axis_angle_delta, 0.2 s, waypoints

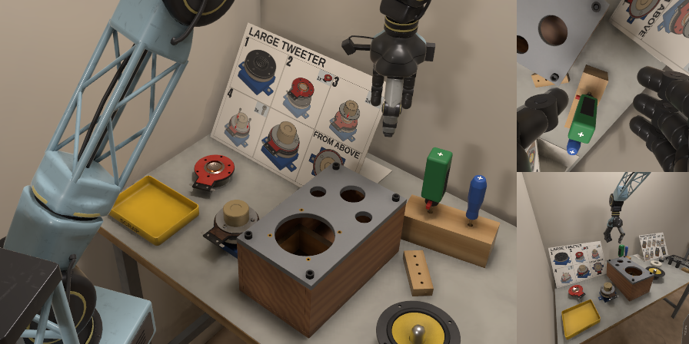R 690 -395 296, 0 0 -100, 99 15 0, 69, tips 0 -49 176, 30 43 178, 0 43 178, -30 43 178. Camera -487 -548 1125, 72 26 -65, 33 -94 -2

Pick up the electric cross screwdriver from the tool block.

position: -0.5 -4.5 -0.2; rotation: 0.00 0.00 -1.00 9.0; gripper: 6.1; thumb: 0.0 0.2 0.0; index: 0.0 -0.1 0.0; middle: 0.0 -0.1 0.0; ring: 0.0 -0.1 0.0
